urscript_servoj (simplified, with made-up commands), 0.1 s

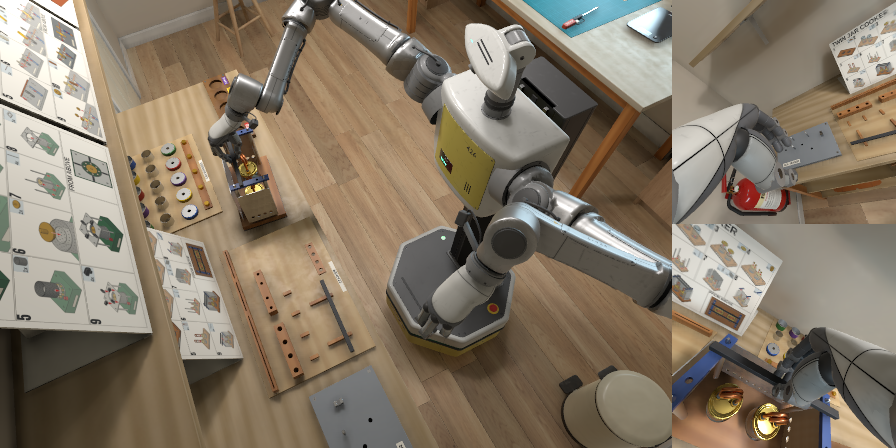R joints 106 85 -117 114 67 -45 71, 664 -402 1064, -3 2 -100, 99 -14 -3, 7, tips 16 37 135, 25 60 136, 7 61 135, -12 47 60. L joints 46 115 -8 144 100 -82 75, 426 361 1255, 0 0 -100, -96 -26 0, 35, tips 14 -25 134, 26 -77 136, 7 -77 135, -11 -43 71. Torso joints 725. Base. Camera 659 554 2061, -15 -50 -85, -90 42 -8
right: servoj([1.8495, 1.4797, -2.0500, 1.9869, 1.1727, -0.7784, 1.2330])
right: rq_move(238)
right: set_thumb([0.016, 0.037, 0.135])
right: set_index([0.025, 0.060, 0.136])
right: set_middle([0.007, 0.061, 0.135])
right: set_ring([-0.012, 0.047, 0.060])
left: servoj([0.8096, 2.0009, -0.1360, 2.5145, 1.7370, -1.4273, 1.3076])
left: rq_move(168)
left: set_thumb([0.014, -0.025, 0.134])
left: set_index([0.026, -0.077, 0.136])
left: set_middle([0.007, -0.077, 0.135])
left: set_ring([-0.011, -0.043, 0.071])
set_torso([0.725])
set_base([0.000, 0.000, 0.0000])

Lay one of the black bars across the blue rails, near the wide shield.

right: servoj([1.8449, 1.4833, -2.0499, 1.9920, 1.1640, -0.7763, 1.2379])
right: rq_move(255)
right: set_thumb([0.016, 0.055, 0.129])
right: set_index([0.023, 0.047, 0.131])
right: set_middle([0.006, 0.055, 0.133])
right: set_ring([-0.011, 0.046, 0.060])
left: servoj([0.8121, 2.0070, -0.1403, 2.5154, 1.7389, -1.4214, 1.3067])
left: rq_move(169)
left: set_index([0.026, -0.076, 0.136])
set_base([0.000, 0.000, 0.0002])
